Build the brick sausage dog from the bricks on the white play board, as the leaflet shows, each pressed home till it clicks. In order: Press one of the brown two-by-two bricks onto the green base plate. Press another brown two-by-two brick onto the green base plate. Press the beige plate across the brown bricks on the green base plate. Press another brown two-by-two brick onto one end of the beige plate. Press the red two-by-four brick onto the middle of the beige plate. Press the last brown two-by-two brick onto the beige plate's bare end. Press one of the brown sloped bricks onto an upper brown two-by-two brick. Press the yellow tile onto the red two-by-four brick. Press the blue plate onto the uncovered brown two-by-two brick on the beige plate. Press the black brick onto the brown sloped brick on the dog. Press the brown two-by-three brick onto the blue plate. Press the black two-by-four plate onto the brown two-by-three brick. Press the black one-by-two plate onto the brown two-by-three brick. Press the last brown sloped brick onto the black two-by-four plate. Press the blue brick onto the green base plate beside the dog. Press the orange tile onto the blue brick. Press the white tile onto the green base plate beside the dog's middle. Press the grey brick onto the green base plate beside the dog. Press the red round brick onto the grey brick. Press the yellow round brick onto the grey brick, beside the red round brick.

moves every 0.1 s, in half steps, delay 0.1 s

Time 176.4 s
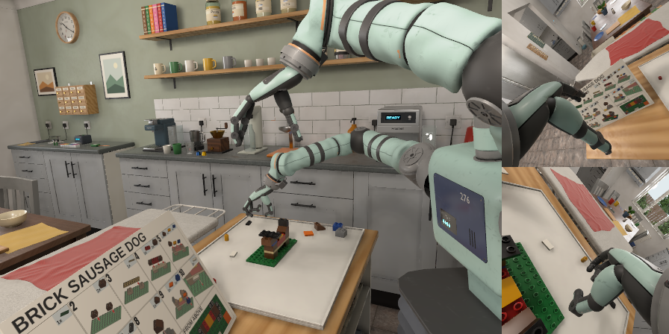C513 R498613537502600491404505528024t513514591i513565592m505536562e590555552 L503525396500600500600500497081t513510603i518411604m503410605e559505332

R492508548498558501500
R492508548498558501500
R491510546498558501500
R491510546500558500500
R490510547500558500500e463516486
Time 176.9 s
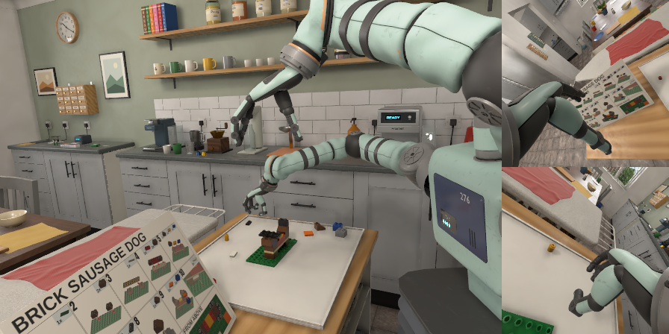C513 R495616550496599488429506570024t513514591i513565592m505536562e586558551 L503525396500600500600500497081t513510603i518411604m503410605e559505332

R490510547498558501500
R491510546498558501500
R492510543499556503500
R492512543499556503500
R490512544501558502500
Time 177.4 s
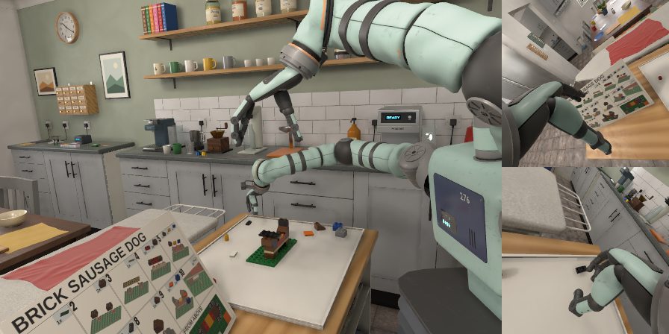C513 R491621565488599490481508598024t513514591i513565592m505536562e574564546 L503525396500600500600500497081t513510603i518411604m503410605e559505332

R492514543501556502500
R494512538501550502500
R492512532501544502500
R496510521501530502500
R500506509500518500500
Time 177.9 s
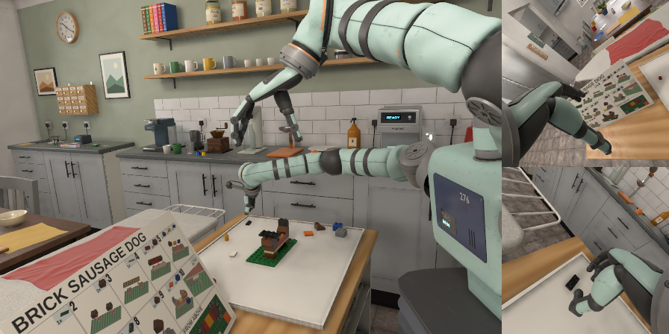C513 R488625576483598496528509596024t513514591i513565592m505536562e561570536 L503525396500600500600500497081t513510603i518411604m503410605e559505332

R501502502
R503498498
hold
hold
hold
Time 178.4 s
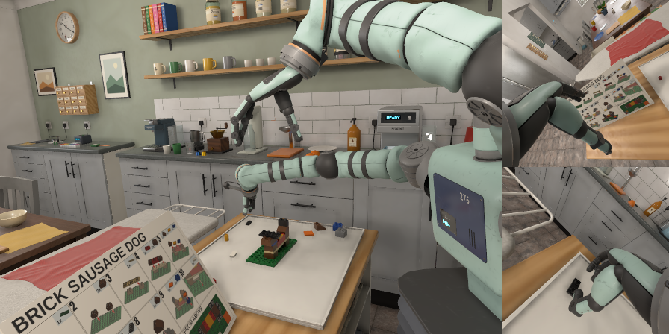C513 R488626577483598496533509594024t513514591i513565592m505536562e559570535 L503525396500600500600500497081t513510603i518411604m503410605e559505332

hold
hold
R504496495
hold
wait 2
R503506496501502502500
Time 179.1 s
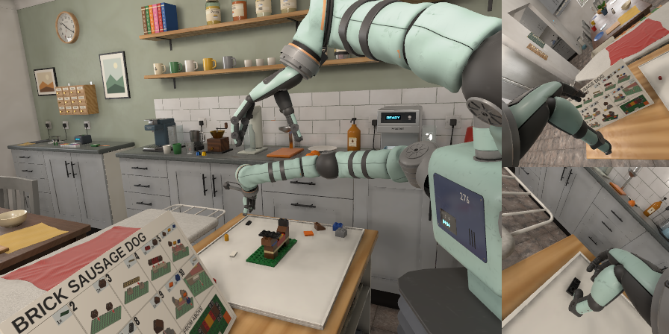C513 R488626577483598496533509594024t513514591i513565592m505536562e560570535 L503525396500600500600500497081t513510603i518411604m503410605e559505332

R502518499
R502524499
R503526498
R503526498
R503520498t500503500i500497500
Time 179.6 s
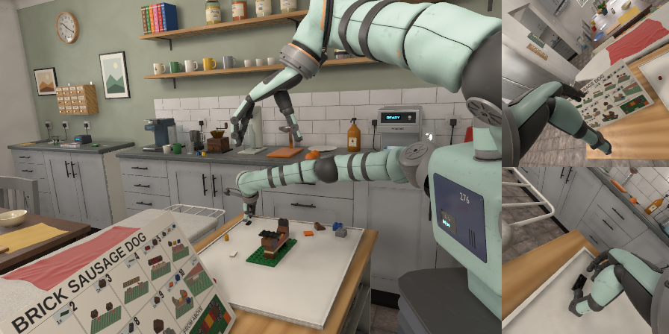C513 R488633577482598497534509594024t513514591i513565592m505536562e559573533 L503525396500600500600500497081t513510603i518411604m503410605e559505332

R505512497t501505500i501495500
R503506496i501495500
R503502496i501495500
Ri500495500
Rt500497499i500499500
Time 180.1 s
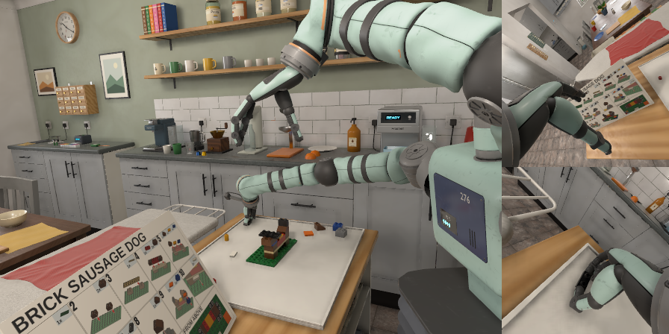C513 R488636577482598497534509594017t514518591i514559591m505536562e558575532 L503525396500600500600500497081t513510603i518411604m503410605e559505332

Rt499500499i500498499m500500499
R503498496t499502499m500500497
Rt500504499i501497500
Ri500497500m500500497
Ri500496500m500500497
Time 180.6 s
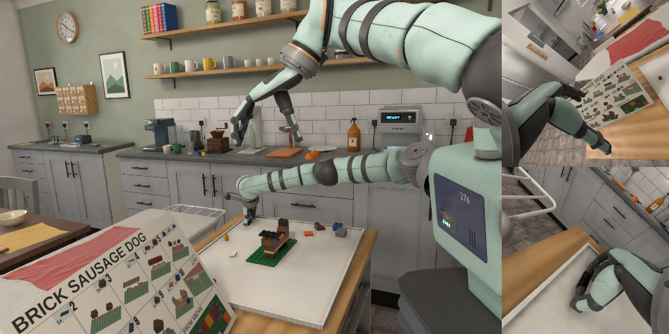C513 R488636577482598497534509594017t514518590i514559591m505536559e558575532 L503525396500600500600500497081t513510603i518411604m503410605e559505332

hold
Rm500500497
hold
hold
R503486498m500501498
R502468495
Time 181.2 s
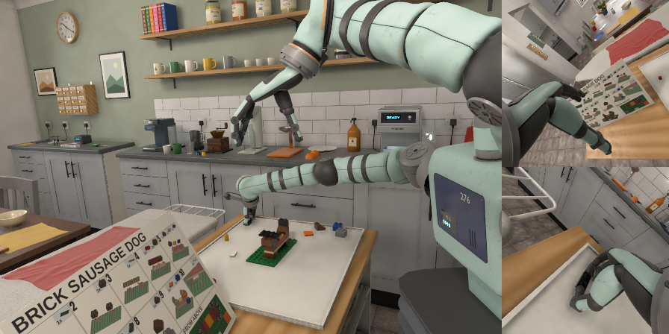C513 R488636577482598497533509594016t514519591i514559591m505537556e558575532 L503525396500600500600500497081t513510603i518411604m503410605e559505332

R503446485501498502500
R508432468501492502500t500501500i501497499
R509434442498484501500m500500501e533460534
R513444420498478501500t500501499m500500502
R513454408498474501500i500497499
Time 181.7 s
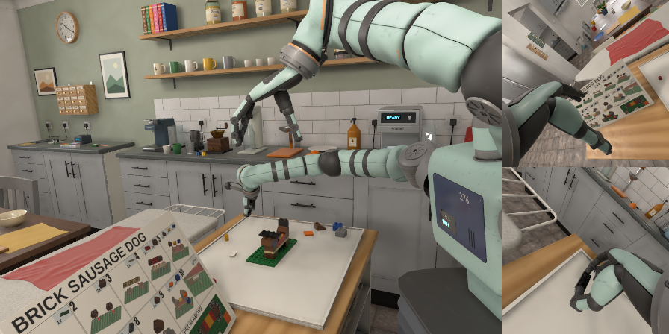C513 R489622568481598496525509596017t514519591i515558592m505537555e567566541 L503525396500600500600500497081t513510603i518411604m503410605e559505332

R511460405498472501500t500504499i500495499
R513468404498470501500t500504499m500500499
R513474404497468499500
R514476405497466499500i501495498
R515478407497464499500m500500499
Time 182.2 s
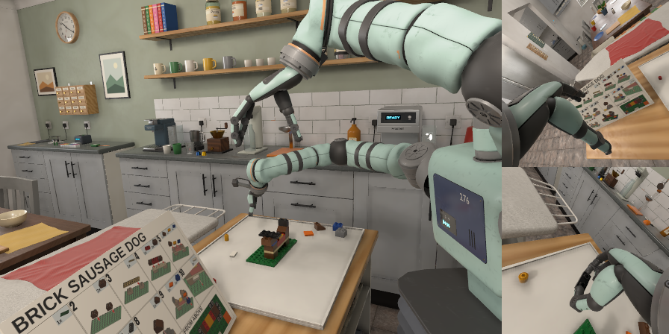C513 R491614545481598491501509600017t514519591i514558592m505537555e572561545 L503525396500600500600500497081t513510603i518411604m503410605e559505332

R515480407497464502500
R516482409497462502500
R517484411496458500500
R516486413496456500500
R516488418497454502500
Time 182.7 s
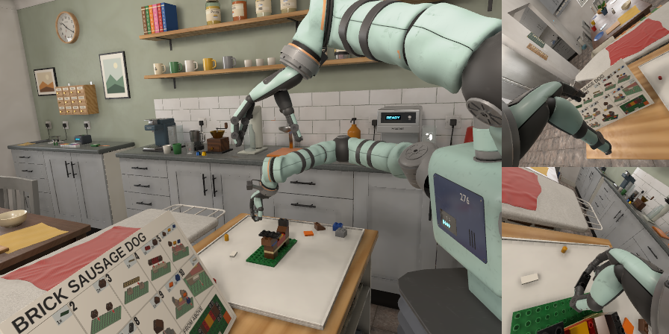C513 R496610518485597483462510592017t514518591i514558592m505537554e574559546 L503525396500600500600500497081t513510603i518411604m503410605e559505332

R518492421497452502500
R520496429496448500500
R520498436496446500500
R517502452496448500500
R516508466496452500500
